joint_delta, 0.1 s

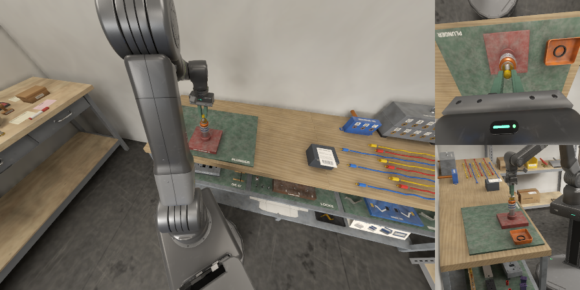R joints 23 31 86 0 64 17, 471 -250 219, -1 0 -100, 64 77 -1, 17. Torso joints 532. Base. Camera -101 -36 708, 56 -29 -77, -46 -89 0

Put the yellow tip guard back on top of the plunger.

R501500498503501498515 B500500500
